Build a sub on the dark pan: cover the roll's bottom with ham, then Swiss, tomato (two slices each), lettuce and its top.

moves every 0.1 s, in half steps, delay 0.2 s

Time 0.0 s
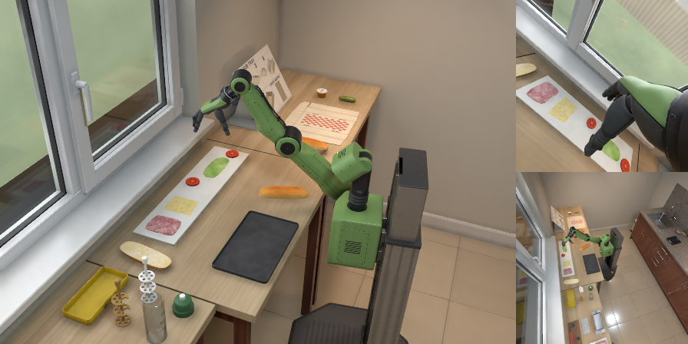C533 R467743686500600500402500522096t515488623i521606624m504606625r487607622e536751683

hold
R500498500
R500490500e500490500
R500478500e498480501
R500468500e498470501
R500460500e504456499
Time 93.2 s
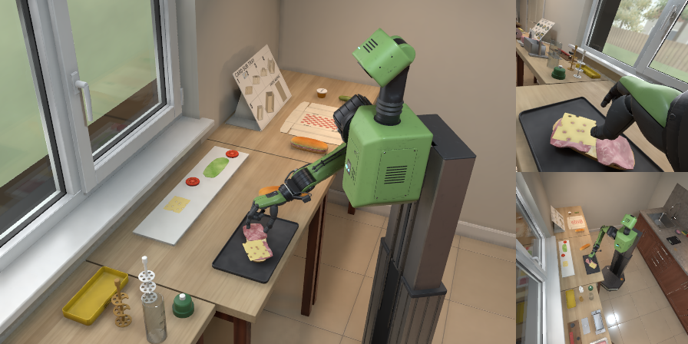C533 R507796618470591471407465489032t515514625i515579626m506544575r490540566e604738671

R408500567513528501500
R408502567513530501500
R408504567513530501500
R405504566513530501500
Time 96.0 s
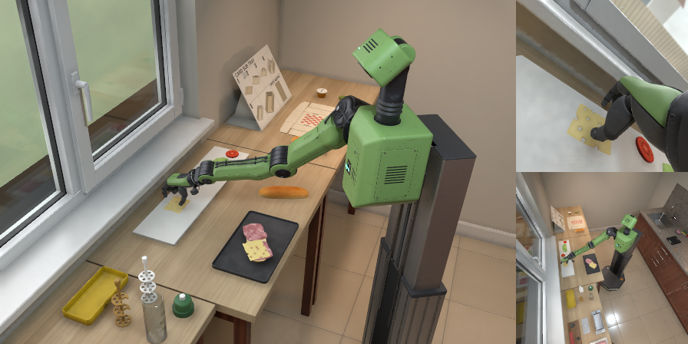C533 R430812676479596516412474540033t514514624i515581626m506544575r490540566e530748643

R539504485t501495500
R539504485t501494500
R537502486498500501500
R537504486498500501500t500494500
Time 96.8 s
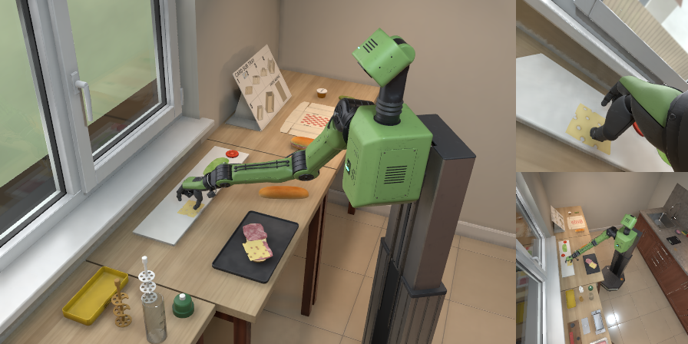C533 R445812670477596513412474540034t516514624i515581626m506544575r490540566e549755650

R522488490500500500500t499496500
R535488485498498501500t500501500
R546500481494498502500t500504500
R544516481493498503500t500504500
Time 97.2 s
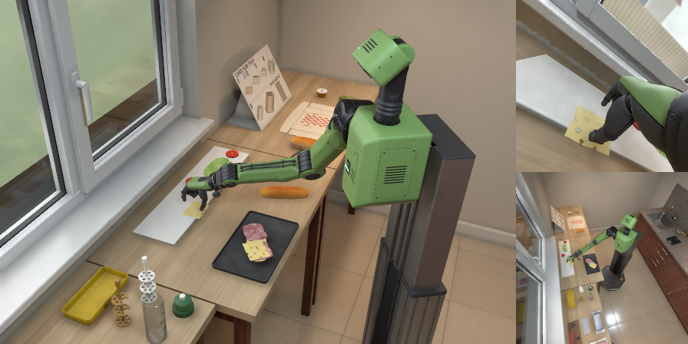C533 R450810668477597512412474540040t515508625i515581626m506544575r490540566e555756652

R526526488493498503500
R505526496
R486518503t500501500
R477508507502500499500
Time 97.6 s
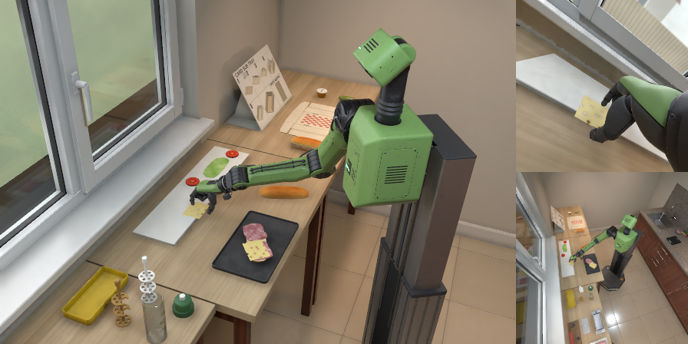C533 R457813665475597508412474540036t515511625i515581626m506544575r490540566e563756655

R483502506
hold
hold
R501498502t500503500i500496500
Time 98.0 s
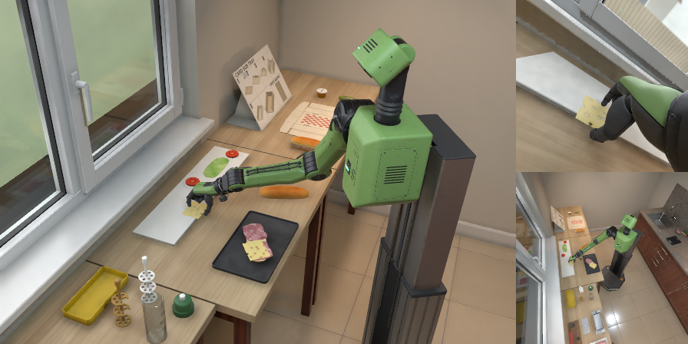C533 R454815666475597508412474540036t515512625i515581626m506544575r490540566e560757653

R501498502501500497500t500504500i500495500
R500498500503502497500t500504500i500495500
R499496498502502495500t500504500i500494500
R501496497504502492500t500504500i500494500
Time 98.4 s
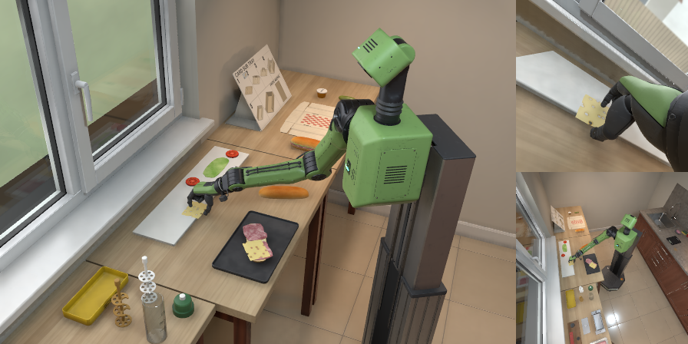C533 R454815666476597509412475540031t515514625i515577626m506544575r490540566e560757653

R499496498505502492500t500504500i500494500
R499498498505502492500t500505500i500494500
R499498498505502490500t500505500i500494500
R501498497505502490500t500505500i500493500
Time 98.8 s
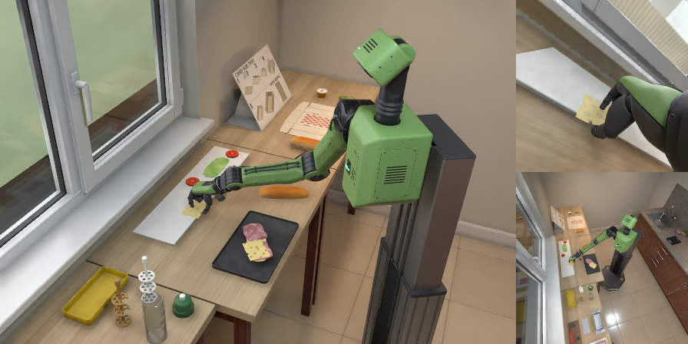C533 R455814666481598511411478541024t515518625i515571626m506544574r490540566e558757652

R499496496506502487500t500506500i500493500
R497500497507502480500t500506500i500493500
R497500497509502473500t500506500i501493500
R495500498507502474500t500506500i501493500
